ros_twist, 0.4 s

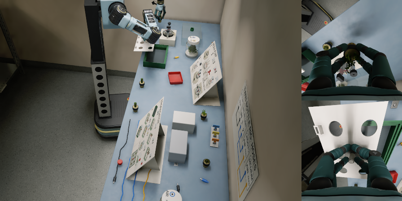R 300 62 147, -1 1 -100, 96 -27 -1, 0, tips 19 -8 131, 19 6 130, -19 14 131, -19 -15 131. L 450 358 166, 0 0 -100, 72 70 0, 18, tips 19 17 130, 19 -17 130, -19 -18 131, -19 19 131. Base. Camera 60 -1889 1425, 10 69 -71, 99 -12 2

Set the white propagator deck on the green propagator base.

right_twist: {linear: {x: 0.153, y: -0.112, z: -0.024}, angular: {x: 0.05, y: 0.18, z: -0.02}}
right_gripper: {position: 0.000}
right_thumb: {thumb_x: 0.000, thumb_y: 0.000, thumb_z: 0.000}
right_index: {index_x: 0.000, index_y: 0.000, index_z: 0.000}
right_middle: {middle_x: 0.000, middle_y: 0.000, middle_z: 0.000}
right_ring: {ring_x: 0.000, ring_y: 0.000, ring_z: 0.000}
left_twist: {linear: {x: 0.000, y: 0.000, z: 0.000}, angular: {x: 0.00, y: 0.00, z: 0.00}}
left_gripper: {position: 0.003}
left_thumb: {thumb_x: 0.000, thumb_y: 0.000, thumb_z: 0.000}
left_index: {index_x: 0.000, index_y: 0.000, index_z: 0.000}
left_middle: {middle_x: 0.000, middle_y: 0.000, middle_z: 0.000}
left_ring: {ring_x: 0.000, ring_y: -0.002, ring_z: -0.002}
cmd_vel: {linear: {x: 0.000, y: 0.000}, angular: {z: 0.000}}
